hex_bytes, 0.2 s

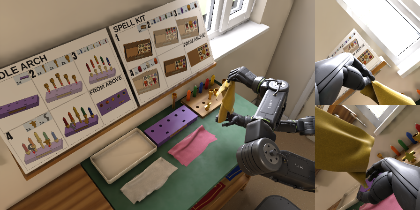R 300 935 798, -90 0 -44, -44 0 90, 34, tips 13 16 104, 18 63 105, 3 62 105, -11 63 102, -23 65 92. L 310 689 817, -43 74 51, 48 67 -57, 0, tips 9 -39 103, 18 -38 104, 1 -44 107, -11 -39 102, -24 -40 91. Base. Camera 1091, 0 72 70, 100 0 0

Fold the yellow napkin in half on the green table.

81C80880B7DD8167F7A4C8008038008008058008008008008008048008007FB800800800800800800800FE9800800800800800800800800800800800800800800800800800800
